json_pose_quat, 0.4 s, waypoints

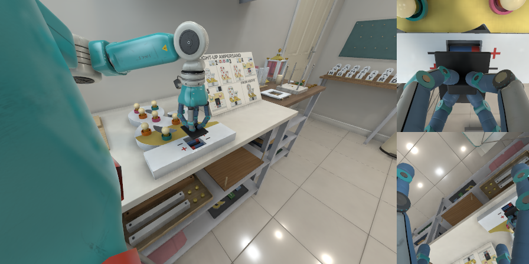R 351 47 383, 0 0 -100, 0 100 0, 126, tips 0 -73 123, 72 0 123, 0 72 123, -72 0 123. L 339 352 104, 0 1 -100, 75 66 1, 16, tips 0 14 121, 15 0 122, 0 -15 123, -15 0 122. Base. Head 52 34. Camera 131 69 318, 51 65 -57, 78 -62 0
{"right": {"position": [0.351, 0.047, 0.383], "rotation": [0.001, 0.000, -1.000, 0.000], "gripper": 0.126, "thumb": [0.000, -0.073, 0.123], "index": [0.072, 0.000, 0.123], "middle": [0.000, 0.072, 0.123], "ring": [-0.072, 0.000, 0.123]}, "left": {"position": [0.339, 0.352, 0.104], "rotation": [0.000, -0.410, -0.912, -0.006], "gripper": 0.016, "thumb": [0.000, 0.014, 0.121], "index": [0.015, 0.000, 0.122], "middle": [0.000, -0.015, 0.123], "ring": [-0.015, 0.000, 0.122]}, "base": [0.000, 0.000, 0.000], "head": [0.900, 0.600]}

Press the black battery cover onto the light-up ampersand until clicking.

{"left": {"position": [0.341, 0.345, 0.094], "rotation": [-0.001, -0.410, -0.912, -0.005], "gripper": 0.001, "thumb": [0.000, -0.012, 0.102], "index": [-0.021, 0.000, 0.090], "middle": [0.000, 0.022, 0.089], "ring": [0.022, 0.000, 0.088]}, "head": [0.898, 0.597]}
